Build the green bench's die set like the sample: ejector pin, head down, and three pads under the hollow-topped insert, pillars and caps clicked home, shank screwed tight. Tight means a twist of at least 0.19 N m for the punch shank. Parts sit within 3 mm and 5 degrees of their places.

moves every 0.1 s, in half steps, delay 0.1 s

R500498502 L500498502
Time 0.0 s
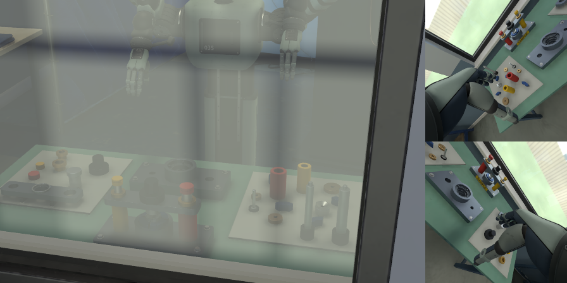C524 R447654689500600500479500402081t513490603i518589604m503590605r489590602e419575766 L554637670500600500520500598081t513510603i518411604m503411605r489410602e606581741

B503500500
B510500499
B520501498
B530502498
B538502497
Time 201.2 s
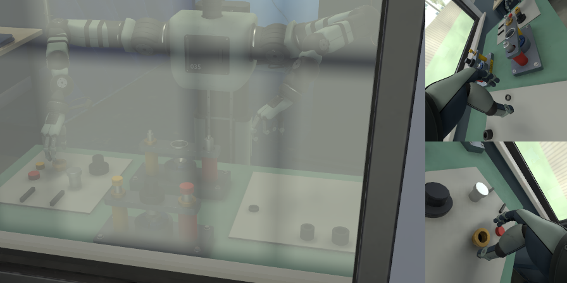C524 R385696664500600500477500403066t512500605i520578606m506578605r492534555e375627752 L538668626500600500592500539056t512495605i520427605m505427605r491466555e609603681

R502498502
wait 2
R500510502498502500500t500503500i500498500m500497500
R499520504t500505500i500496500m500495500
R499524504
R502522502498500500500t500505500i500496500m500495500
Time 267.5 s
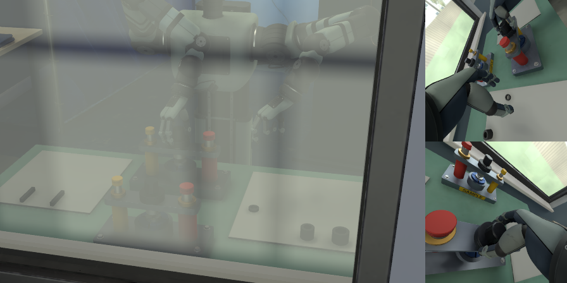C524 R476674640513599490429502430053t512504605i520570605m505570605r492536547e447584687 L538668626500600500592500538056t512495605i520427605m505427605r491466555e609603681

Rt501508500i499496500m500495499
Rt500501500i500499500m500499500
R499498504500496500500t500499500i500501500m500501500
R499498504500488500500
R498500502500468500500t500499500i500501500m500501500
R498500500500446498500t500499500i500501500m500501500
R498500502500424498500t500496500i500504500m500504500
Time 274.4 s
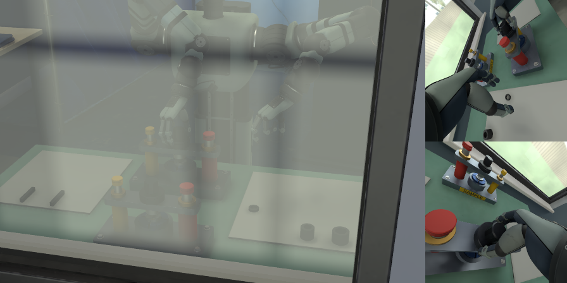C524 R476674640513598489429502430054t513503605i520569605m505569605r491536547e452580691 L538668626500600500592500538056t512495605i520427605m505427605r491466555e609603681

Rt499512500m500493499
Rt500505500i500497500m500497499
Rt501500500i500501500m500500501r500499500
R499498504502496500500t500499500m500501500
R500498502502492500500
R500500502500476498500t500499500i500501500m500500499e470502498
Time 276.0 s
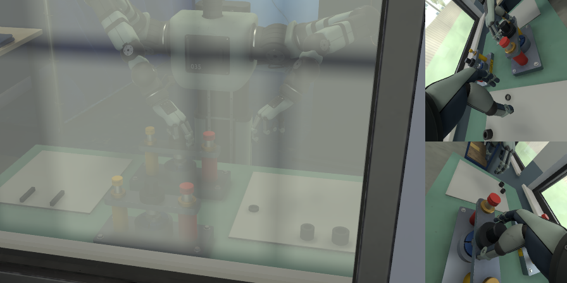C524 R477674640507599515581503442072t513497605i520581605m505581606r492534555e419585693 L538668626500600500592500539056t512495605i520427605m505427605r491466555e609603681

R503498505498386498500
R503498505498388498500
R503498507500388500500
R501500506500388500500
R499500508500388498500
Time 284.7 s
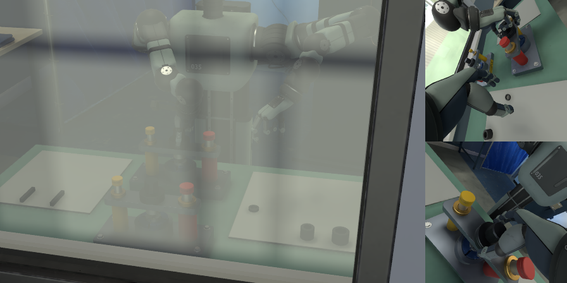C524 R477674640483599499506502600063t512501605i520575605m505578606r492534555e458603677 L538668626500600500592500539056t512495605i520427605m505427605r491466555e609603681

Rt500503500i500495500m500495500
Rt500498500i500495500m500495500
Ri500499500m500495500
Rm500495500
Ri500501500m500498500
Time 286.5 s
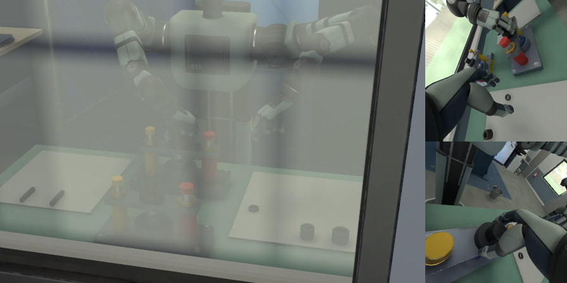C524 R477674640492599515596503527053t511503605i520568606m505569605r492535549e430593684 L538668626500600500592500538056t512495605i520427605m505427605r491466555e609603681

R494500501500614500500
R493500503500614502500t503515500i499493499
R493500503500612502500
R493502505500612502500
R493502507500614502500
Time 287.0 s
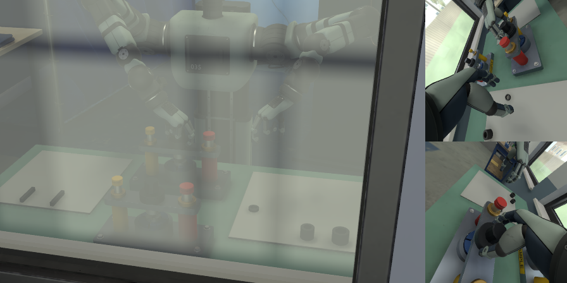C524 R477674639509599515578503437053t511503605i520569605m505570605r492536547e418586694 L538668626500600500592500539056t512495605i520427605m505427605r491466555e609603681

R493502507500612502500
R495502507500606502500t503513500i499491499r500501500e566480487
R495500507502602502500e570498474
R497502508502600500500e599500472
R499502508502596502500e617500476
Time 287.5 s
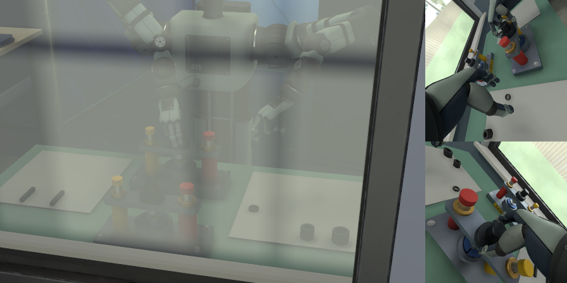C524 R476674639517598499479503402053t514504605i520569605m505570606r492536547e437578693 L538668626500600500592500539056t512495605i520427605m505427605r491466555e609603681

R499500508502584502500
R499502506500566502500
R499502506500536500500
R499500506502512500500t499513500
hold
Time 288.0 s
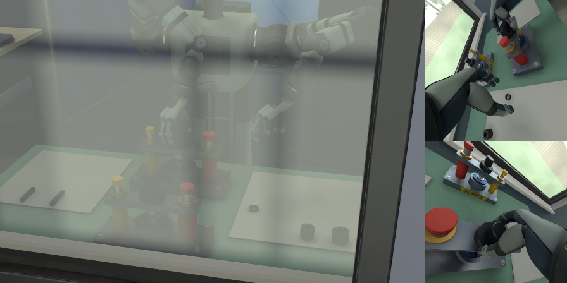C524 R476674639513598489429502430053t514504605i520569605m505570605r492537547e453579691 L539668626500600500592500538056t512495605i520427605m505427605r491466555e609603681

hold
R499500504t499509500i499494500m500494499
Rt500503500i500498500m500498500
R499500504500496500500t501500500i500501500m500501500
R499500504500488498500t500499500
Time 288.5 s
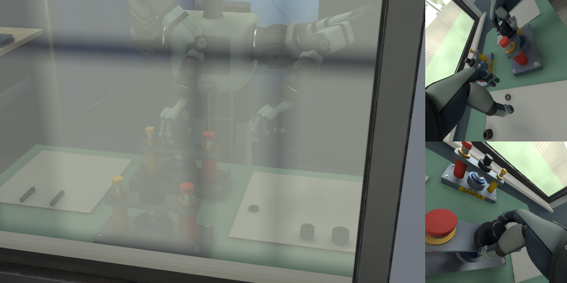C524 R476674639513599490429502430055t514503605i521570605m505570606r492537547e453579691 L538668626500600500592500539056t512495605i520427605m505427605r491466555e609603681

R500500502500468498500i500501500m500501500
R500500502500446500500t499499500m500501500
R500500500500422500500t500497500i500503500m500503500
R500500500500406498500t500494500i500508500m500508500r500499503
R498500502500400498500t499495500i499511500m500510500r500499504e405500525
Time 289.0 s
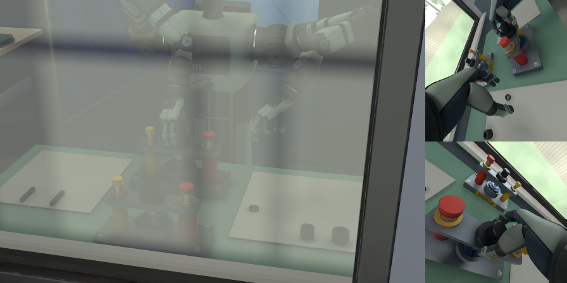C524 R476675639516599496461502408060t514501605i521573605m505573606r492537547e441578693 L538668626500600500592500538056t512495605i520427605m505427605r491466555e609603681

R500498502500398498500i499507500m500506500r500499504e424506523
R504496501500394498500i500502500r500499504
R504498499500390498500t500501500i500499500r500499504
R502498498498388498500t500502500r500499504
R502498500498386498500
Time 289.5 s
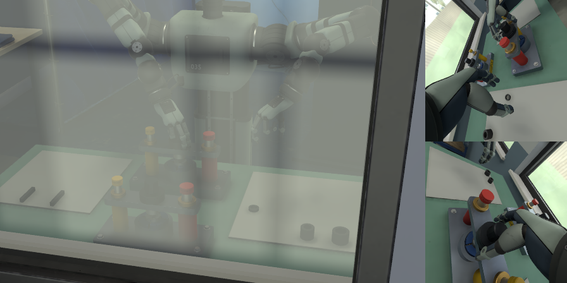C524 R477675640512599512553503416073t513496605i520582605m505582606r492535553e420583696 L538668627500600500592500539056t512495605i520427605m505427605r491466555e609603681

R502498502500386498500
R503498505500386498500
R503500505500386498500
R501500506500386498500
R501498508500388500500
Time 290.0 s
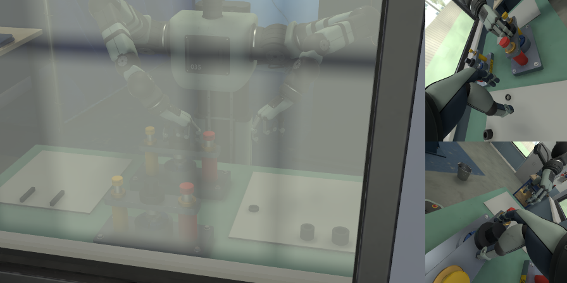C524 R477674640497599516600502506071t513497605i520581605m505582606r492534556e427592685 L538668626500600500592500539056t512495605i520427605m505427605r491466555e609603681

R499498508498388500500
R499500508500388498500
R499500508500390498500
R497500508500402500500
R495498507500422500500
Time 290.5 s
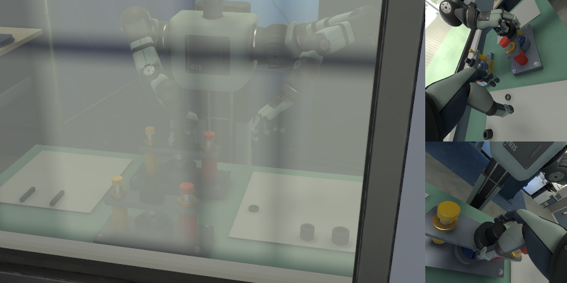C524 R477674640485599505544502590071t513497605i520581605m505582606r492534556e450602677 L538668626500600500592500539056t512495605i520427605m505427605r491466555e609603681

R497498506500450500500
R497498504
hold
hold
Rt500498500m500501500
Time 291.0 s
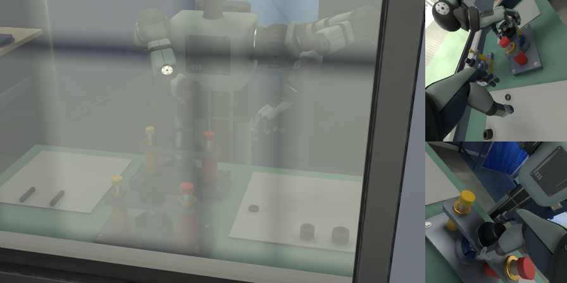C524 R477674640483599499506502600071t513497605i520581605m505582606r492534556e458603677 L538668626500600500592500538056t512495605i520427605m505427605r491466555e609603681

Rt500502500i500496500m500497500
Ri500495500m500496500
Ri500495500
Rt500502499i500495500m500496499
Rt500502499i500495500m500496499
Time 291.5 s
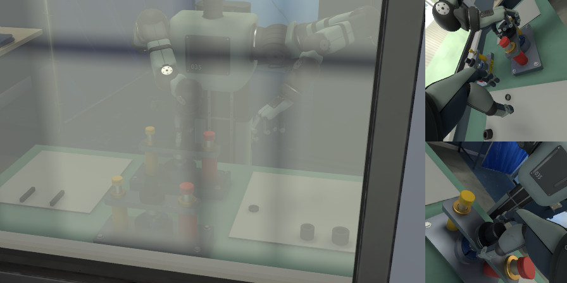C524 R477674640483599499506502600064t513500605i520575605m505577605r492534556e458603677 L538668626500600500592500539056t512495605i520427605m505427605r491466555e609603681

Rt500503500i500495500m500495500
Rt500505500i500495500m500495500
Rt500506500i500495500m500495500
Rt499500500i500499500m500495500
Rt500501500m500500501
Rt500508500i500497500m500498500r500500499
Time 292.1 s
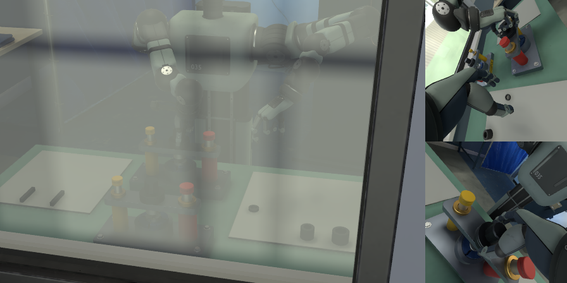C524 R477674640483599499506502600056t513502604i520571605m505571606r492534556e458603677 L538668626500600500592500538056t512495605i520427605m505427605r491466555e609603681

Rt500515500i499494500m500495499r500500497
Rt500518499i499492499m500493498
Rr500500498
R499500504500514500500t501517499i499491499m500492498r500500498
R499500504500540500500m500492499r500500498
R500500502500570500500r500500498
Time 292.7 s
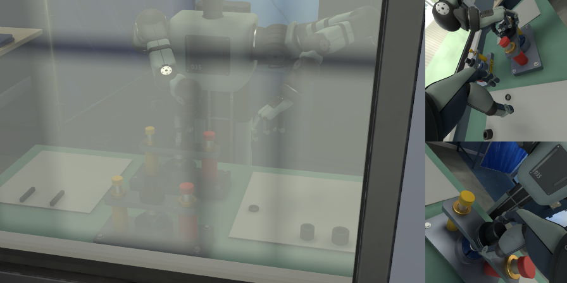C524 R477674640483599500510502599053t513504604i520570605m505570605r492534552e458603677 L538668626500600500592500538056t512495605i520427605m505427605r491466555e609603681

R500500500500596500500
R500498500500610502500r500500498
R498498502500612502500
R498500502500612500500
R498500500500612500500r500501498e411468540
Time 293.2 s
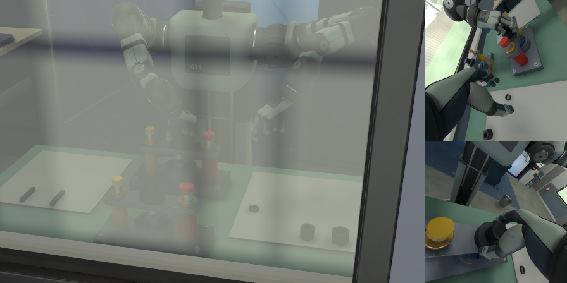C524 R477674640488599512582503557053t512504604i520569605m505570605r492534549e439597679 L538668626500600500592500538056t512495605i520427605m505427605r491466555e609603681

R496498501500612500500
R496500501500612500500
R495500503500614502500
R495500503500614502500r500501499
R493500505500614502500
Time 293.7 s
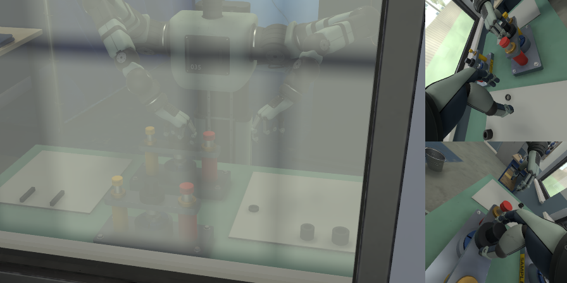C524 R477675639507599515584503446053t511504604i520569605m505570605r492535547e418586694 L538668626500600500592500538056t512495605i520427605m505427605r491466555e609603682

R493500505500612500500t504517500
R495500505500598500500
R495500505500578502500
R497500506500550502500e545484494
R497500506500522500500
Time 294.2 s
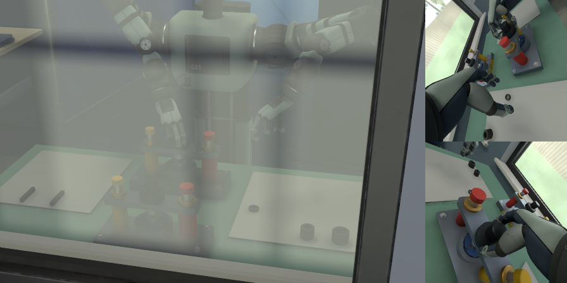C524 R476674639516599504513502401053t513505605i520570605m505571605r492536547e428578696 L539668626500600500592500538056t512495605i520427605m505427605r491466555e609603681

hold
hold
hold
R499500504t503525497i498486499m499487497r500500501
R499500504502500502500t504533494i498481498m499483496
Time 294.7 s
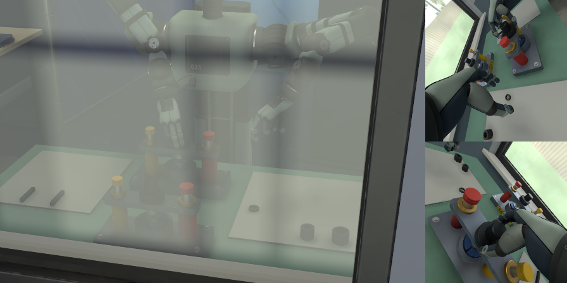C524 R476674639517598503507502400053t513505605i520570605m505571605r492536547e428578696 L538668626500600500592500538056t512495605i520427605m505427605r491466555e609603681

R497500504502506502500t504534493i498481497m499482495
R497500504502512500500
R497500504500516500500r500500499
R497500504500518502500
R497500506502518502500
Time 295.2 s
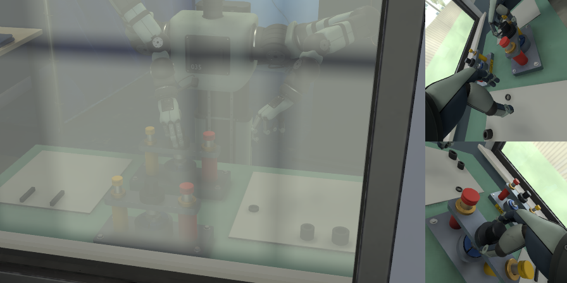C524 R476674639517599501498502400052t513506605i520570605m505571605r492536547e432577696 L538668626500600500592500539056t512495605i520427605m505427605r491466555e609603681

R497500506502516500500
R497500506500516500500
R497500506500518500500
R497500504502518500500
R497502504502518500500t507533493
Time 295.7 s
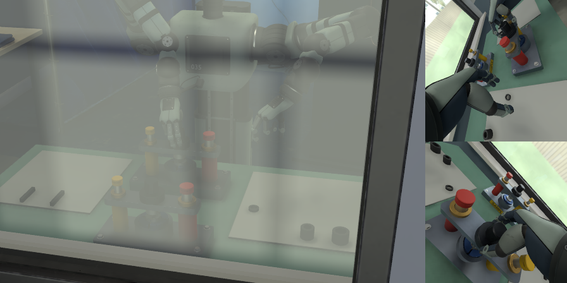C524 R476674639517599499483502401052t511506605i521570605m505571605r492536546e438576696 L538668626500600500592500539056t512495605i520427605m505427605r491466555e609603681

R497502504500518500500
R497502504500516500500
R497502504502512500500
R497502504502510500500
R497502504500508500500
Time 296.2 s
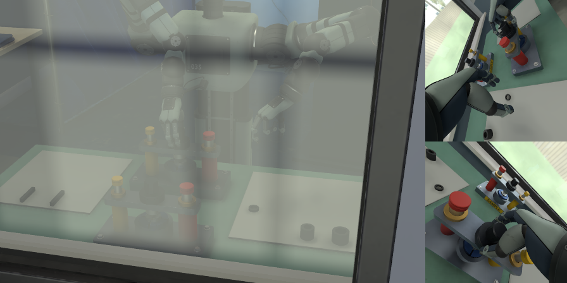C524 R476675639517599497471502404052t511506605i521569605m505570605r492536546e442575695 L538668626500600500592500539056t512495605i520427605m505427605r491466555e609603681

R497500504500508500500t509534493m500483496
R497500504502508500500
R497502504502508500500
R497502504500508500500
R497500504500508500500
